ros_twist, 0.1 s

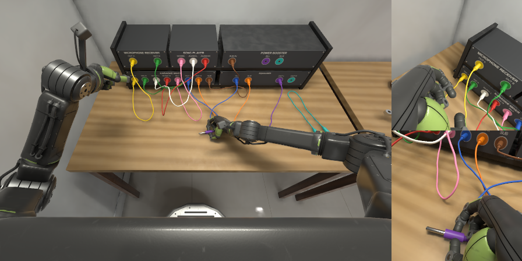R 474 -57 -4, -7 52 -85, 99 13 0, 1, tips 18 33 106, 21 55 108, 7 44 66, -10 41 59, -21 40 54. L 526 238 267, 54 -52 -66, -56 -81 18, 15, tips 17 -26 107, 17 -68 108, 6 -44 74, -10 -40 66, -21 -39 59. Base. Head 0 58. Camera 91 0 638, 52 0 -85, 0 -100 0

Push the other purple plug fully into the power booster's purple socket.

right_twist: {linear: {x: 0.008, y: -0.001, z: 0.070}, angular: {x: 0.00, y: 0.03, z: -0.09}}
right_gripper: {position: 0.000}
right_thumb: {thumb_x: 0.000, thumb_y: 0.006, thumb_z: -0.009}
right_index: {index_x: 0.000, index_y: 0.000, index_z: 0.000}
right_middle: {middle_x: 0.000, middle_y: 0.010, middle_z: -0.016}
right_ring: {ring_x: 0.000, ring_y: 0.005, ring_z: -0.014}
right_little: {little_x: -0.003, little_y: 0.008, little_z: -0.018}
left_twist: {linear: {x: 0.000, y: 0.000, z: 0.000}, angular: {x: 0.00, y: 0.00, z: 0.00}}
left_gripper: {position: 0.015}
left_thumb: {thumb_x: 0.000, thumb_y: 0.000, thumb_z: 0.000}
left_index: {index_x: 0.000, index_y: 0.000, index_z: 0.000}
left_middle: {middle_x: 0.000, middle_y: 0.000, middle_z: 0.000}
left_ring: {ring_x: 0.000, ring_y: 0.000, ring_z: 0.000}
left_little: {little_x: 0.000, little_y: 0.000, little_z: 0.000}
cmd_vel: {linear: {x: 0.000, y: 0.000}, angular: {z: 0.00}}
head: {pan: 0.00, tilt: 0.00}
